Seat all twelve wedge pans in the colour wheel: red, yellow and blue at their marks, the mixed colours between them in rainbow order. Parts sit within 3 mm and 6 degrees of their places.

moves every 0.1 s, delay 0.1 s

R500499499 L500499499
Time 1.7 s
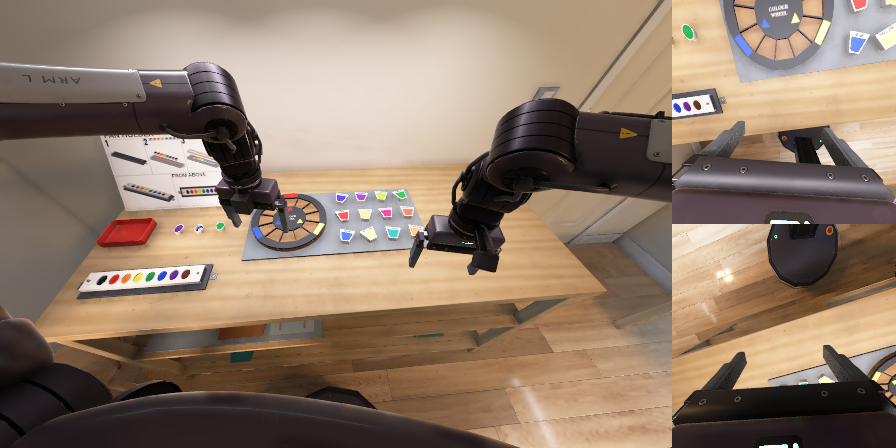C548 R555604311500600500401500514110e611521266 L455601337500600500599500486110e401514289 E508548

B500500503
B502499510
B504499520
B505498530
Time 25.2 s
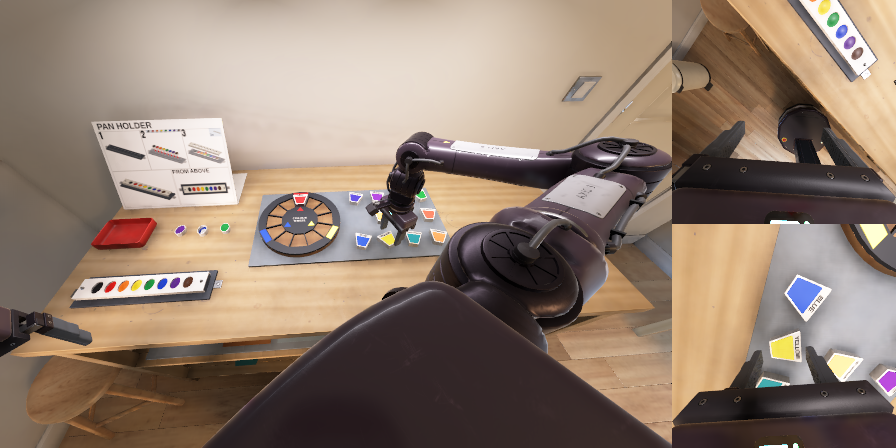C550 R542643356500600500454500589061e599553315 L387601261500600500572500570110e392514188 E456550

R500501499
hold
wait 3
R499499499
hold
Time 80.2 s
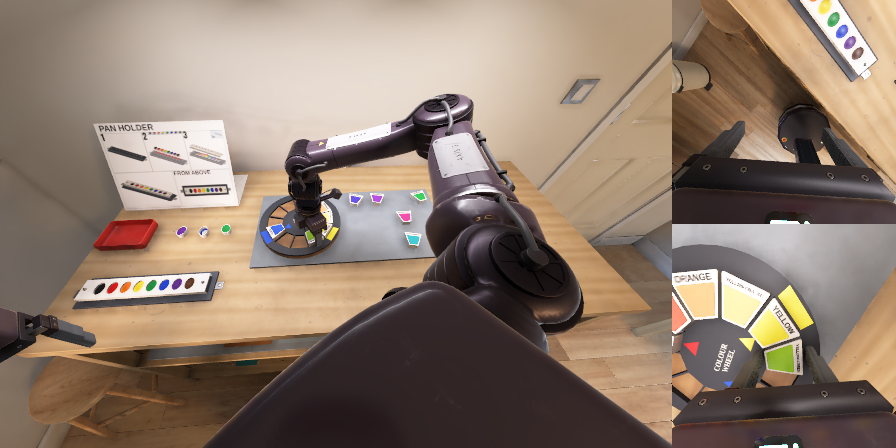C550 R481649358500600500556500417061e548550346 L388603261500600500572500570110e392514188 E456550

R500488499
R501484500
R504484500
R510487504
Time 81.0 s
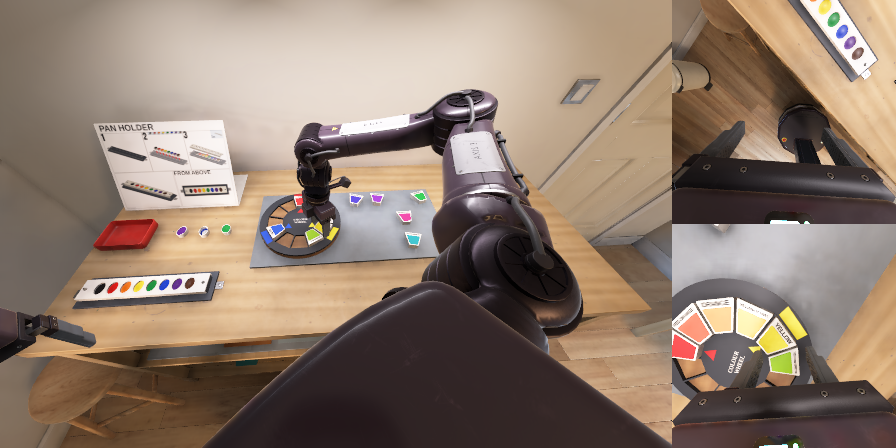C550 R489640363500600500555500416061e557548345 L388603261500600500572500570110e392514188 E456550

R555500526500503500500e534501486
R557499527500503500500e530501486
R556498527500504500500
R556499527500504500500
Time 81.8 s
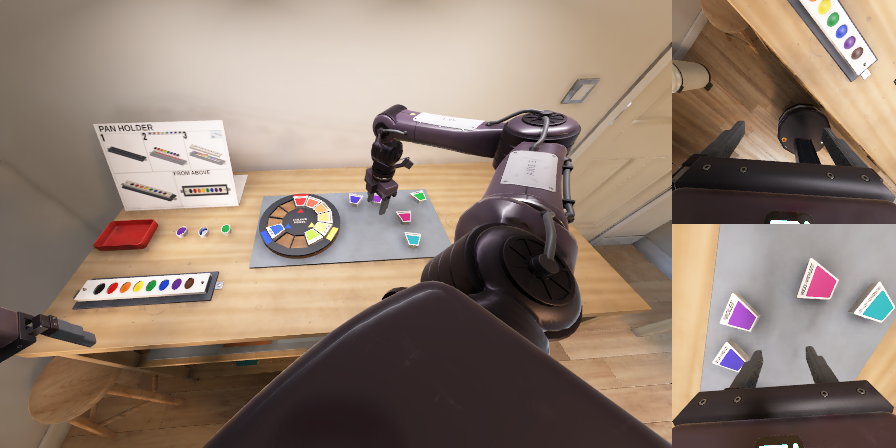C550 R540641389500600500545500411061e583552331 L388603261500600500572500570110e392514188 E456550

R555499526500503499500
R554499526501503499500
R552498525501504500500
R545498522501503500500
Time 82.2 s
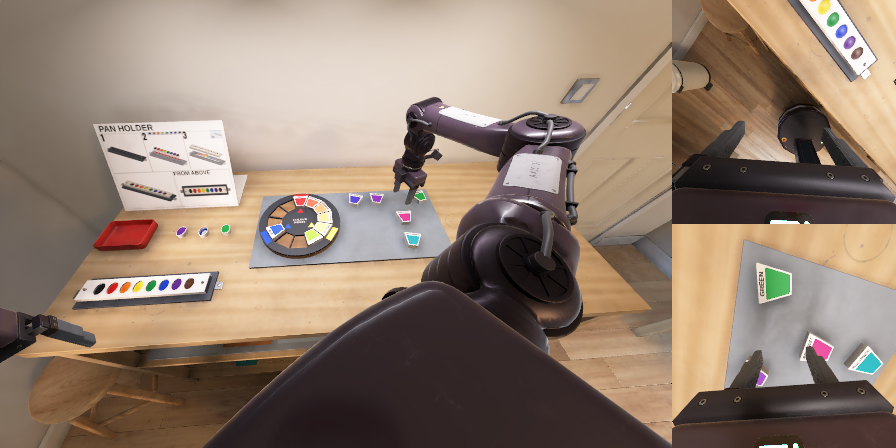C550 R562641400500600500541500409061e582552332 L387603261500600500572500570110e391514188 E456550

R536499517501502499500e480497513
R524502511
R514503507
R507507502
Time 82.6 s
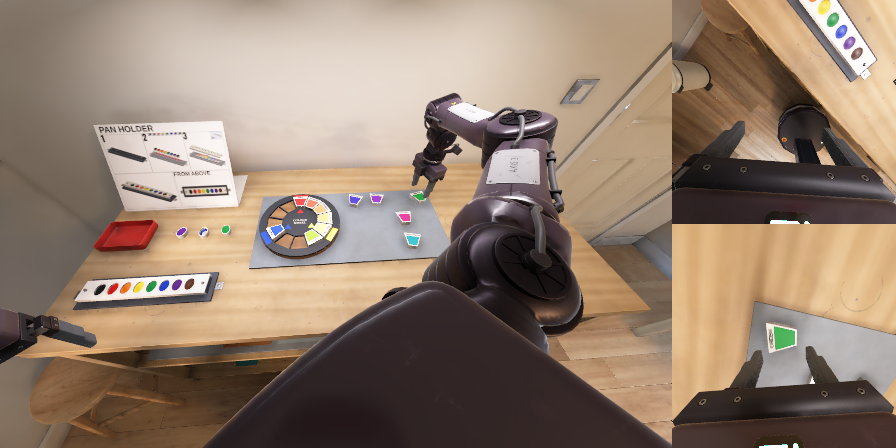C550 R579642408500600500538500408061e574552337 L387603261500600500572500570110e391514188 E456550

R502509500500501500500
R500508498
R499505498
R499502498
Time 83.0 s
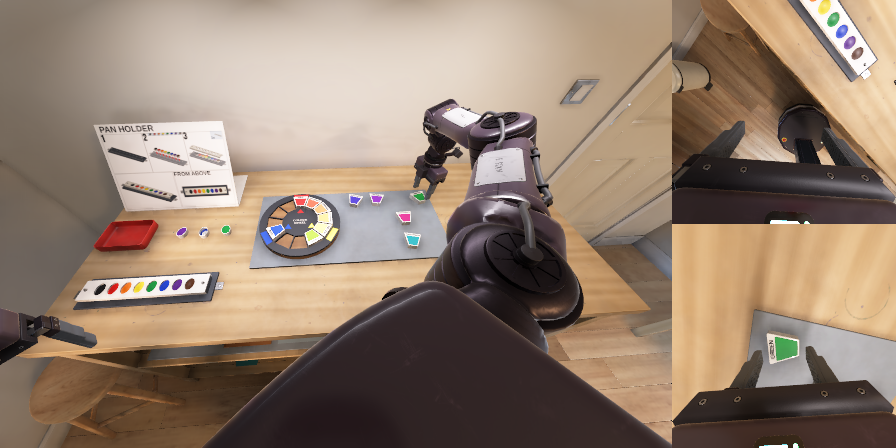C550 R580646409500600500537500407061e572554338 L387603261500600500572500570110e391514188 E456550

hold
hold
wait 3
R500498497
hold
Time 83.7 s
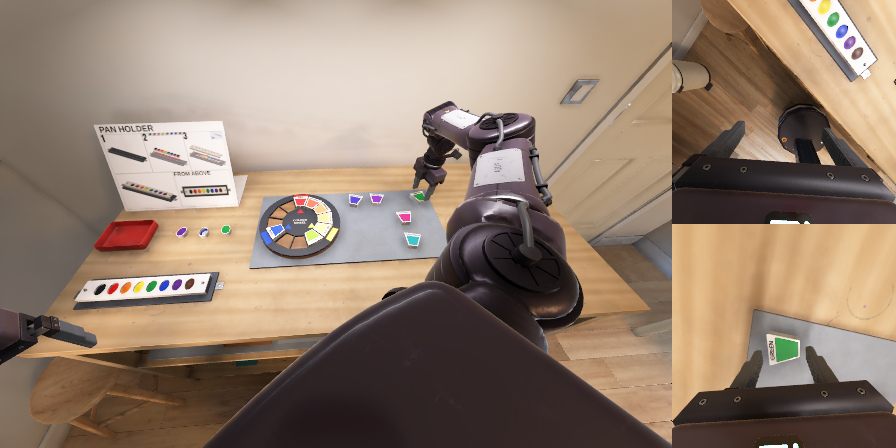C550 R580647409500600500537500407061e572554338 L387603261500600500572500570110e391514188 E456550

hold
hold
R500504498500502500500
R500510498500503500500
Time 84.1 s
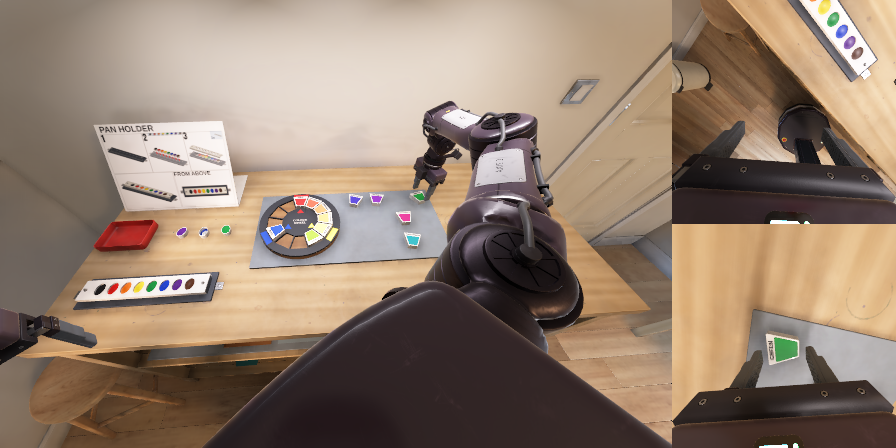C550 R580647409500600500537500407061e573554338 L387603261500600500572500570110e391514188 E456550

R500513499501502500500
R500512499501502500500
R500507498500501500500
hold
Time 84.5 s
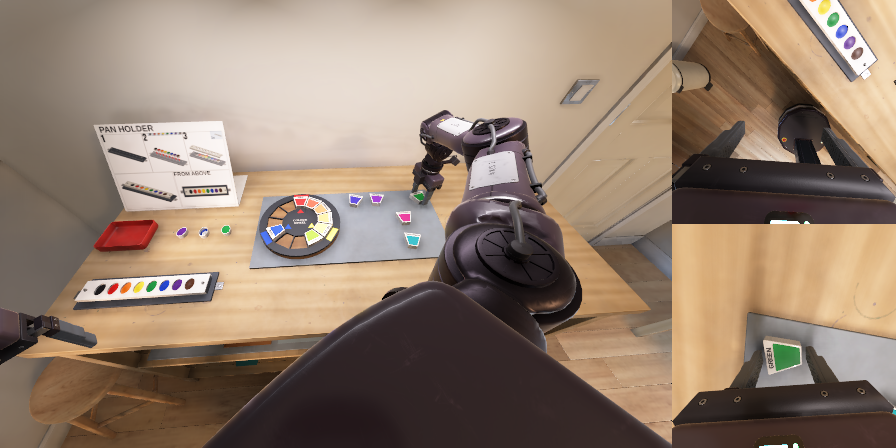C550 R580653409500600500533500406061e571557339 L387603261500600500572500570110e391514188 E456550

hold
R500498498500500500475
hold
hold
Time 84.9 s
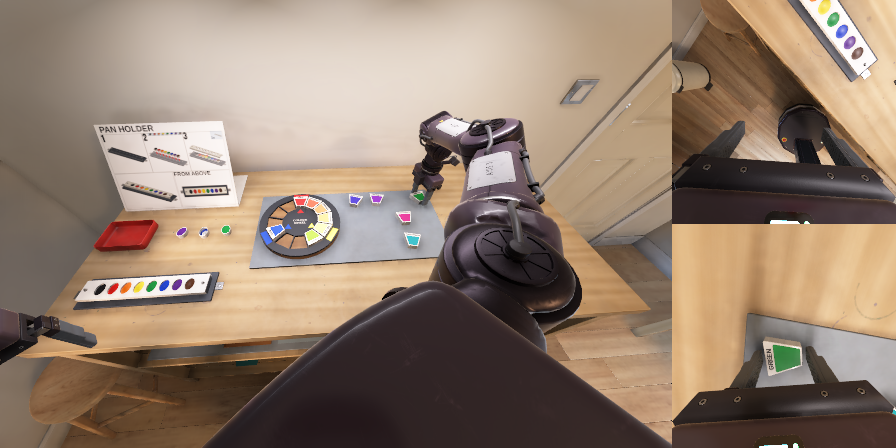C550 R580653409500600500533500406061e570557339 L387603261500600500572500570110e391514188 E456550

hold
hold
hold
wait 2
R500492498
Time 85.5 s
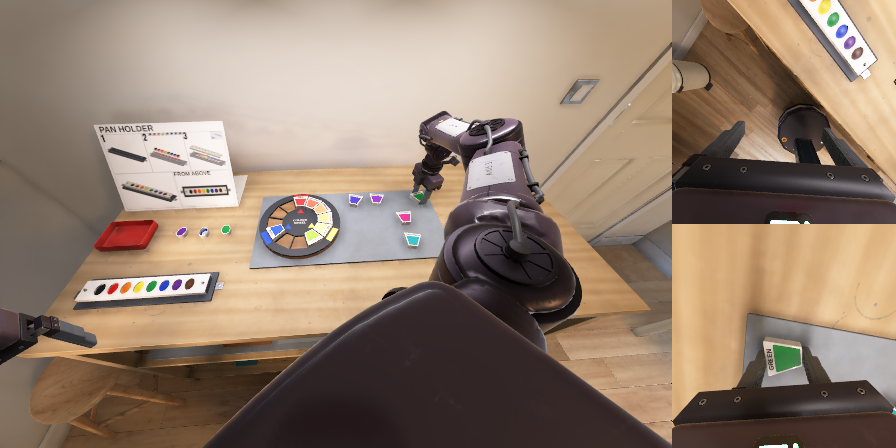C550 R580653409500600500533500406049e570557339 L387603261500600500572500570110e391514188 E456550

R500485497
R499481497
R497479496501498500500
R490479493500493500500
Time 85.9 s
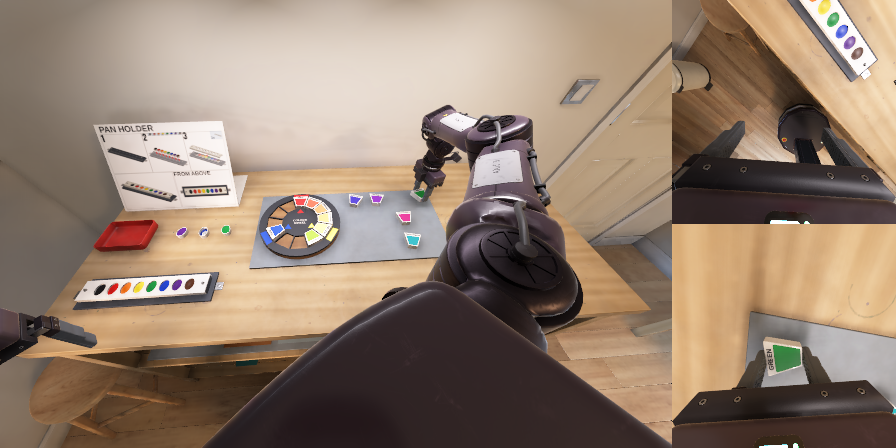C550 R580648409500600500533500406049e572555338 L387603261500600500572500570110e391514188 E456550

R482483489500487500500
R471490484500479500500
R462495480500472500500
R455498476500467500500
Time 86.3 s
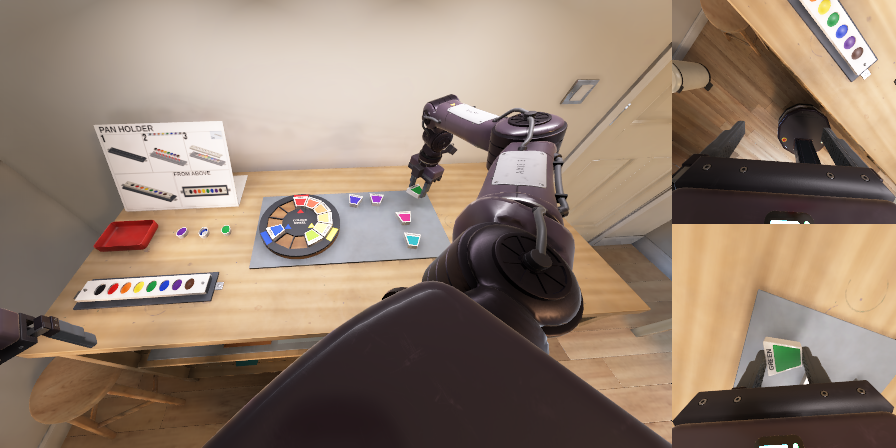C550 R570641404500600500557500418049e581552333 L387603261500600500572500570110e391514188 E456550

R450499473500463500500
R447499472500461500500
R446499472499461500500
R446499473499461500500
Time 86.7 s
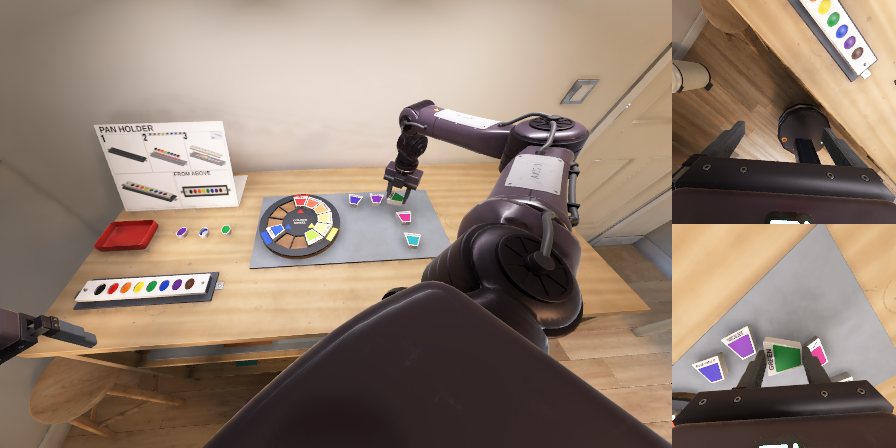C550 R548641393501600501593500463049e583552332 L387603261500600500572500570110e391514189 E456550

R447499473500461501500
R447498473500460501500e483493512 Le501500503
R448498473500460500500e478490514
R447498473500461500500
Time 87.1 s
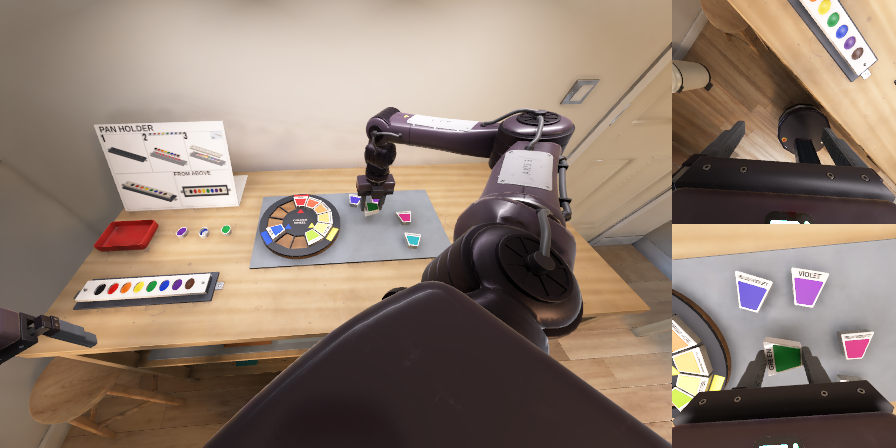C550 R524641381500600501597500524049e576549336 L388603261500600500572500570110e392514188 E456550

R447500472499461500500
R447499472499461500500
R448498473500461500500
R448499473500461501500e458491513
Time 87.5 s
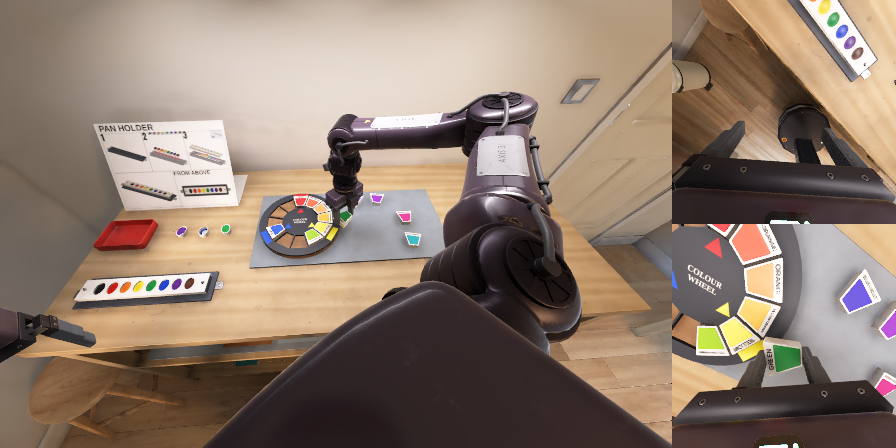C550 R503641371501600500571500570049e566547341 L388603261500600500572500570110e392514189 E456550

R448499473500462501500e455490511
R453498476500465500500
R459499479500470500500
R469501483500477501500
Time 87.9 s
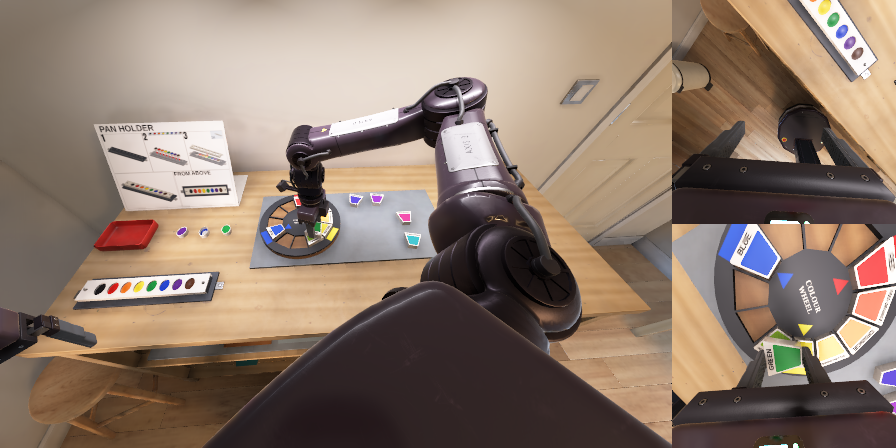C550 R478641359501600500514500599049e543543346 L388603261500600500572500570110e392514189 E456550

R479502488500484501500
R490502494500491500500
R497502497500497500500
hold
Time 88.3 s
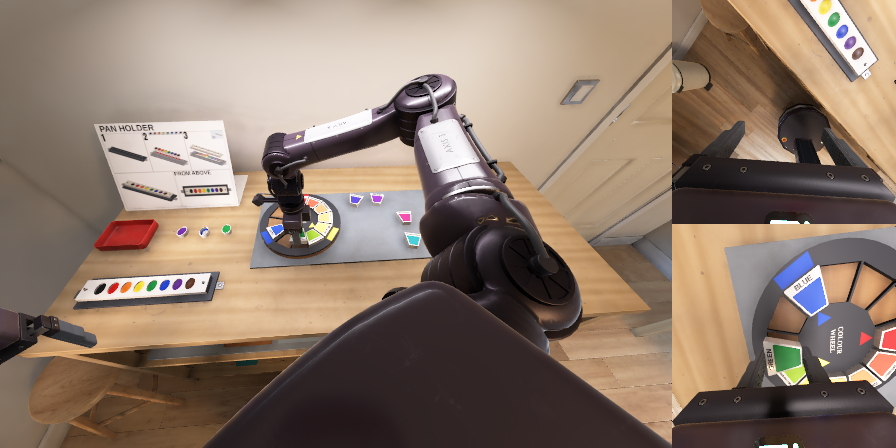C550 R470642354500600500493500600049e538543347 L388603261500600500572500570110e392514188 E456550

hold
hold
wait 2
R501500501
hold
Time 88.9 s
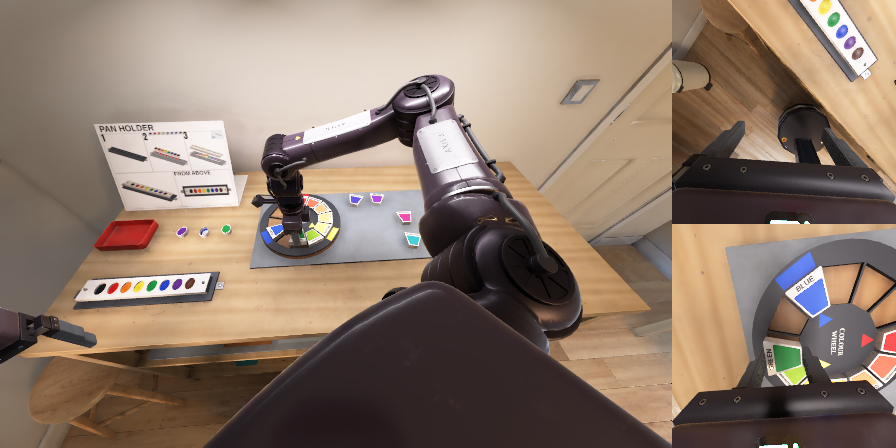C550 R470643354500600500493500600049e538543347 L388603261500600500572500570110e392514188 E456550

hold
hold
R501501498
R501504498500499500500
R501506499
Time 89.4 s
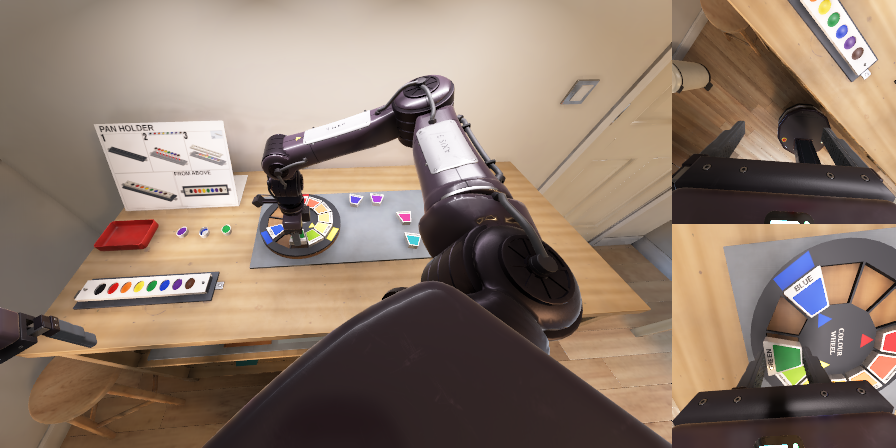C550 R470643355500600500493500600049e537544347 L388603261500600500572500570110e392514188 E456550

R501507499
R501507499
R501506499
R501506499
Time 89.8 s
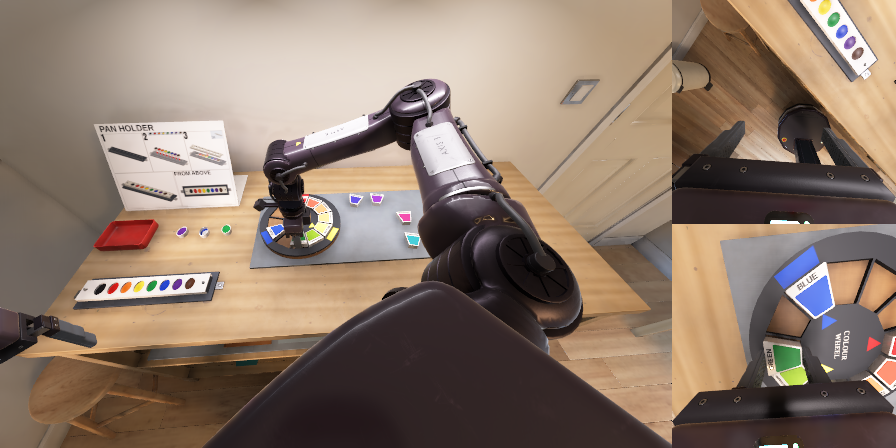C550 R470647354500600500492500600049e537545347 L388603261500600500572500570110e392514188 E456550

R501505499
hold
hold
R501501499500500500512
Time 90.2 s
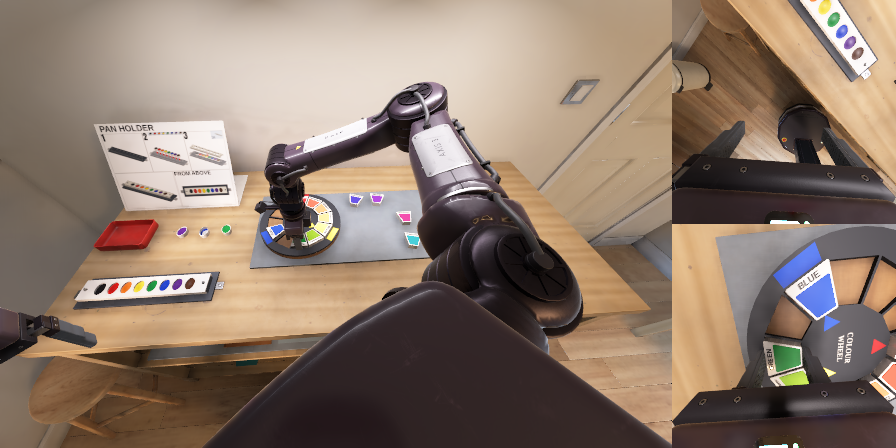C550 R470649355500600500493500600049e536546347 L388603261500600500572500570110e392514188 E456550

hold
hold
hold
R500498500
R500493500
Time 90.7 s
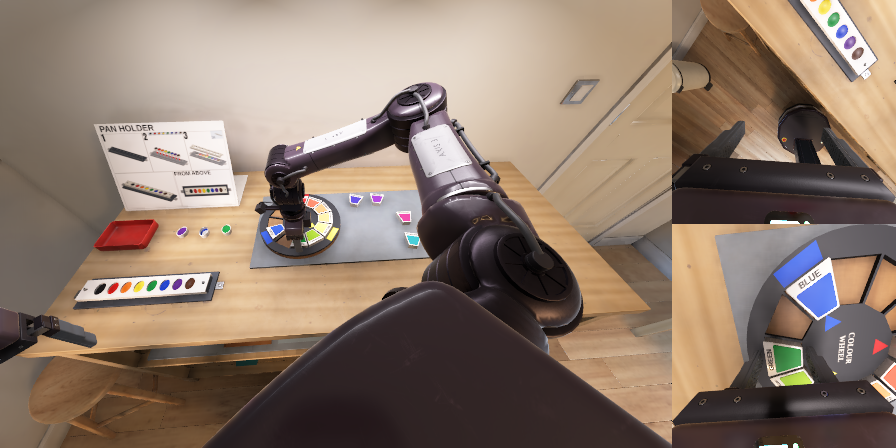C550 R470649354500600500493500600061e536546347 L388603261500600500572500570110e392514189 E456550

R500488499
R501485499
R504484499
R512487499500501500500
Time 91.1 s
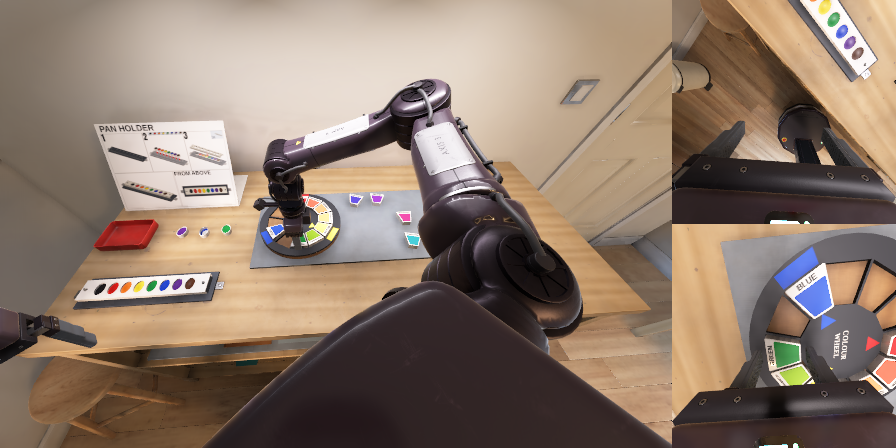C550 R470645355500600500493500600061e537544347 L388603261500600500572500570110e392514188 E456550

R521492499500502500500e517494498
R533496500500503500500
R543498501500503500500
R552499501500504500500
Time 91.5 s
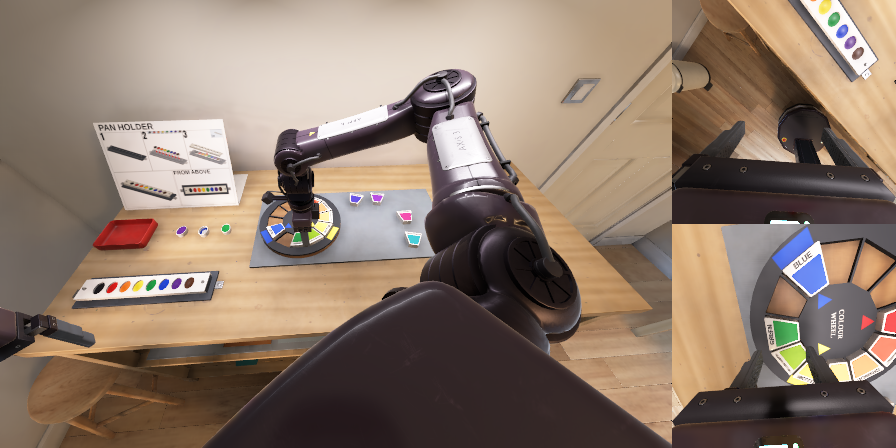C550 R480640355500600500495500600061e547541346 L388602261500600500572500570110e393513188 E456550

R558500501500504500500
R560500501500504500500
R560500501500505500500
R559500500500505499500
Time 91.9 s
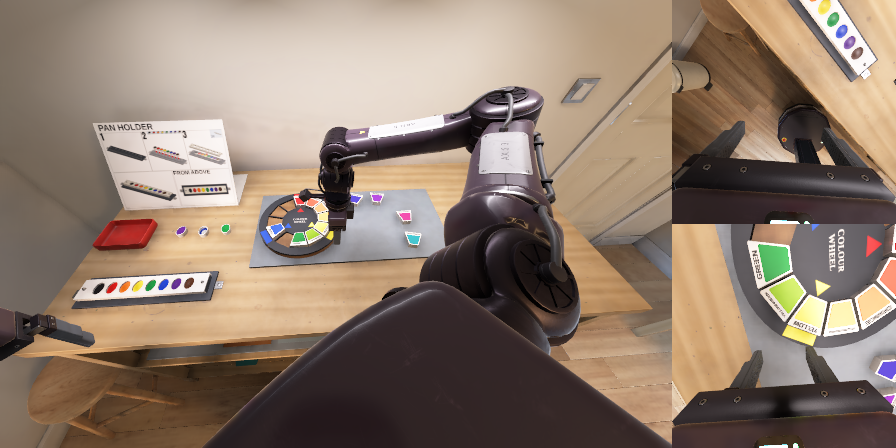C550 R504640356499600500502500600061e571546339 L388602261500600500572500570110e392513188 E456550

R559500500500504499500
R559500500500504500500e540516464
R559500501500505500500e535506462
R559499501500505499500e528498464
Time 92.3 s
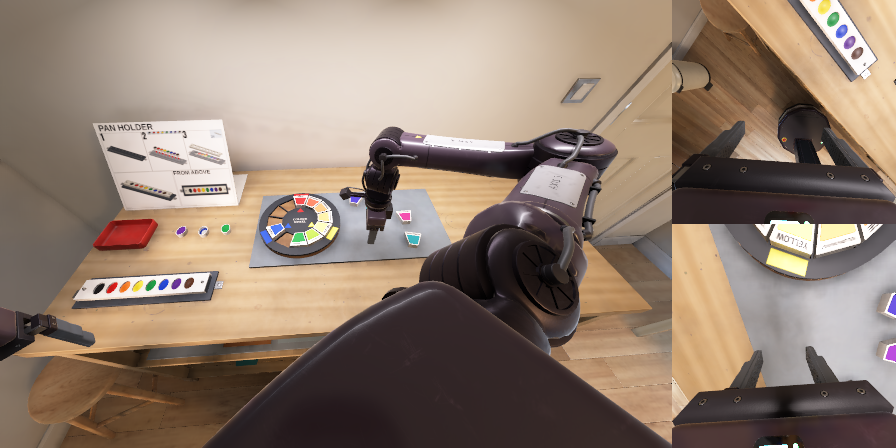C550 R530641357499600500508500600061e593555322 L388602261500600500572500570110e392514189 E456550

R556499501500504499500e522491468
R548499501500504500500e515485474 Le500498503
R539500500500503500500e510484482 Le501499502
R527502500500502499500e505486490
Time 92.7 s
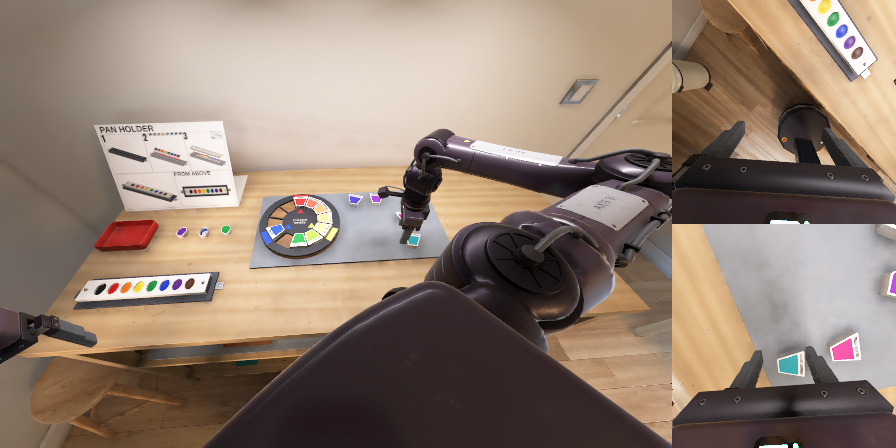C550 R557641358499600500516500599061e605551305 L387603261500600500572500570110e392514189 E456550

R516504500e502489496
R507507499e499494502
R502509499e498499503 Le498503501
R500508499
